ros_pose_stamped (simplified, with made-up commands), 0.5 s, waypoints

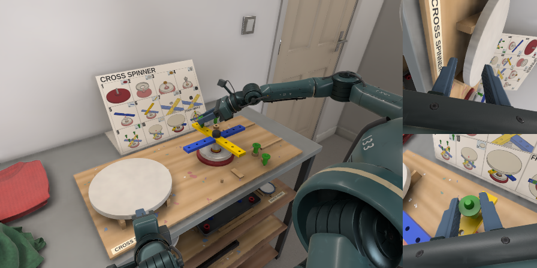R 662 31 123, 56 61 -56, 71 -70 -6, 29. L 401 401 68, 88 -21 -43, 42 -10 90, 38. Base. Camera 3 531 588, 67 -51 -54, -59 -81 3
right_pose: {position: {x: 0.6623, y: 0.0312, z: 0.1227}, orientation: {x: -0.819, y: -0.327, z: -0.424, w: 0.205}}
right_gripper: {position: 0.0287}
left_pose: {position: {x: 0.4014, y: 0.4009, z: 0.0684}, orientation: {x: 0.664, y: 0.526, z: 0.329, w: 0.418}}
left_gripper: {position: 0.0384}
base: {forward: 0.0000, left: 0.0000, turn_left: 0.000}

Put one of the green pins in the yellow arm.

right_pose: {position: {x: 0.6623, y: 0.0312, z: 0.1047}, orientation: {x: -0.827, y: -0.329, z: -0.409, w: 0.201}}
right_gripper: {position: 0.0003}
left_pose: {position: {x: 0.4023, y: 0.4004, z: 0.0688}, orientation: {x: 0.664, y: 0.527, z: 0.328, w: 0.417}}
base: {forward: 0.0001, left: 0.0001, turn_left: 0.000}
